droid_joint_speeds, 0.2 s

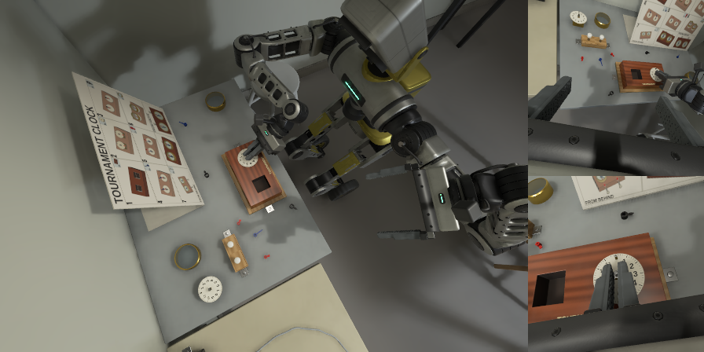R joints 89 16 -85 113 -139 97 90, 483 10 870, 77 3 -64, 4 -100 0, 7. L joints 16 91 45 116 -64 92 27, 328 332 1105, 69 -36 -63, -31 -93 20, 110. Torso joints 227. Base. Camera 595 317 1578, -17 -29 -94, -89 45 2

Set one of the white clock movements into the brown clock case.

[0.00, 0.00, 0.00, 0.00, 0.00, 0.00, 0.00, 0.84, 0.00, 0.00, 0.00, 0.00, 0.00, 0.00, 0.00, 0.00, 0.000, 0.000, 0.000, 0.00]
